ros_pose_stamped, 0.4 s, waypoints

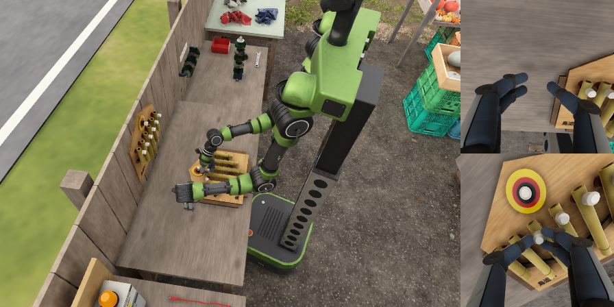R 447 164 876, -2 -6 -100, -24 -97 7, 9, tips 0 -13 145, 12 14 146, -12 12 145. L 416 398 912, 0 0 -100, 27 -96 0, 30, tips 0 24 145, 12 -23 147, -12 -23 147. Base. Camera -8 969 2225, 23 -57 -79, -90 -43 4
right_pose: {position: {x: 0.4466, y: 0.1640, z: 0.8762}, orientation: {x: 0.992, y: -0.123, z: -0.006, w: 0.032}}
right_gripper: {position: 0.0086}
right_thumb: {thumb_x: 0.0000, thumb_y: -0.0126, thumb_z: 0.1448}
right_index: {index_x: 0.0115, index_y: 0.0144, index_z: 0.1462}
right_middle: {middle_x: -0.0115, middle_y: 0.0117, middle_z: 0.1453}
left_pose: {position: {x: 0.4156, y: 0.3975, z: 0.9120}, orientation: {x: -0.991, y: -0.137, z: 0.000, w: 0.002}}
left_gripper: {position: 0.0300}
left_thumb: {thumb_x: 0.0000, thumb_y: 0.0240, thumb_z: 0.1449}
left_index: {index_x: 0.0115, index_y: -0.0230, index_z: 0.1468}
left_middle: {middle_x: -0.0115, middle_y: -0.0232, middle_z: 0.1466}
base: {forward: 0.0000, left: 0.0000, turn_left: 0.000}

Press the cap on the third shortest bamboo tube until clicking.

right_pose: {position: {x: 0.4453, y: 0.1654, z: 0.8720}, orientation: {x: 0.992, y: -0.123, z: -0.006, w: 0.033}}
right_gripper: {position: 0.0000}
right_thumb: {thumb_x: 0.0000, thumb_y: -0.0047, thumb_z: 0.1418}
right_index: {index_x: 0.0115, index_y: 0.0054, index_z: 0.1430}
right_middle: {middle_x: -0.0115, middle_y: 0.0060, middle_z: 0.1433}
left_pose: {position: {x: 0.4155, y: 0.3975, z: 0.9119}, orientation: {x: -0.991, y: -0.137, z: 0.000, w: 0.002}}
left_gripper: {position: 0.0309}
left_thumb: {thumb_x: 0.0000, thumb_y: 0.0241, thumb_z: 0.1449}
left_index: {index_x: 0.0115, index_y: -0.0234, index_z: 0.1469}
left_middle: {middle_x: -0.0115, middle_y: -0.0231, middle_z: 0.1462}
base: {forward: 0.0000, left: -0.0001, turn_left: 0.000}
